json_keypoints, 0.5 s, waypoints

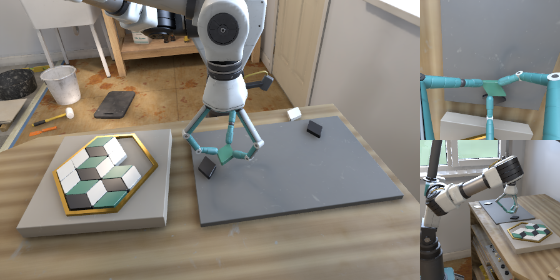R 527 -43 22, 0 0 -100, 95 -31 0, 36, tips 0 -23 166, 22 12 167, -22 12 167. Base. Camera 994 -83 458, -77 1 -63, 5 100 -5
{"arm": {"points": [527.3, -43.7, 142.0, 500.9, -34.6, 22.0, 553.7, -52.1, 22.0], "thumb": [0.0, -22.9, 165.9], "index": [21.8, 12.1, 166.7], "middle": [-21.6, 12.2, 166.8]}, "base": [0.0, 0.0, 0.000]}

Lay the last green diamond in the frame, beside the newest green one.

{"arm": {"points": [526.3, -192.6, 157.0, 512.2, -177.1, 37.1, 540.0, -207.2, 36.9], "thumb": [0.0, -15.8, 162.9], "index": [9.8, 6.0, 160.7], "middle": [-9.6, 6.1, 160.9]}, "base": [-0.1, 0.0, 0.000]}
